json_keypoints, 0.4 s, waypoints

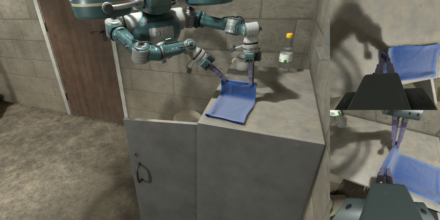R 331 227 988, 38 63 -68, 86 -52 -1, 7. L 422 311 986, 13 3 -99, 65 -76 7, 8. Camera 1237 -397 1435, -82 29 -49, 36 93 -7
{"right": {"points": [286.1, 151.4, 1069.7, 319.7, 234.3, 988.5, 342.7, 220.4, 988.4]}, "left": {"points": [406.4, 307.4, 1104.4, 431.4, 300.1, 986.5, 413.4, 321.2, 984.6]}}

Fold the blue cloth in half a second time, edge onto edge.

{"right": {"points": [325.8, 103.3, 1098.0, 373.2, 179.3, 1017.0, 393.2, 161.7, 1016.6]}, "left": {"points": [443.8, 253.5, 1132.0, 483.1, 244.1, 1018.4, 468.0, 262.7, 1014.2]}}
